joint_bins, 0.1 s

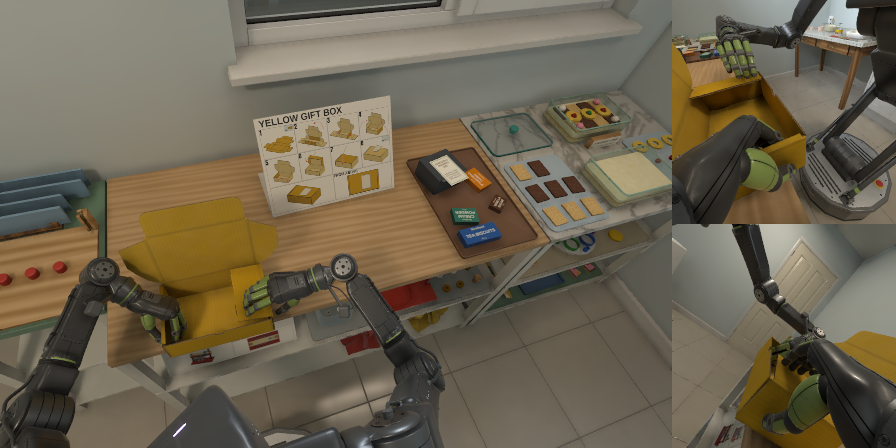R joints 22 31 -20 93 105 -75 -72, 423 -94 79, 1 60 -80, 1 80 60, 73, tips 15 3 124, 21 91 125, 4 91 125, -13 91 122, -28 93 108. L joints 53 22 -48 56 98 -106 -59, 431 139 37, -56 2 -83, 13 99 -6, 3, tips 16 -37 125, 24 -56 126, 3 -54 125, -12 -53 121, -27 -53 110. Torso joints 391. Base. Camera 41 -79 980, 53 -24 -82, -32 -95 7

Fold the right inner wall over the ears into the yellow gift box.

130 129 124 131 121 129 133 195 128 128 128 128 128 128 128 128 128 128 128 128 128 128 128 128 128 128 128 128 128 128 0 128 128 128 128 128 128 128 128 128 128 128 128 128 128 128 128 128 128 128
